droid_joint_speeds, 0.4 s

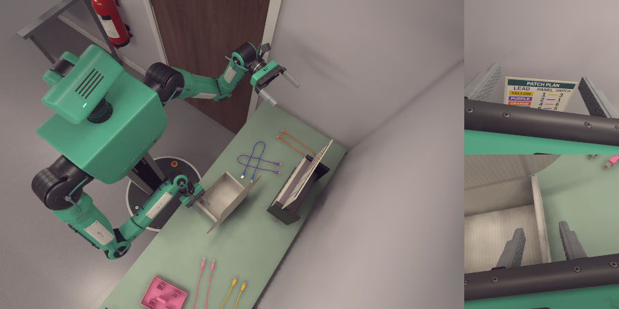R joints 21 15 -81 111 -22 -98 -95, 401 14 107, 70 -10 -71, -14 -99 0, 48. L joints 9 38 46 139 -113 75 5, 463 453 613, 98 -19 -7, -19 -98 4, 110. Torso joints 839. Base. Camera 596 -108 1396, -18 31 -93, 81 58 4

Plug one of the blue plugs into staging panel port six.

[0.00, 0.00, -0.01, -0.14, 0.00, 0.14, 0.05, 0.56, 0.00, 0.00, 0.00, 0.00, 0.00, 0.00, 0.00, 0.00, 0.000, 0.000, 0.000, 0.000]
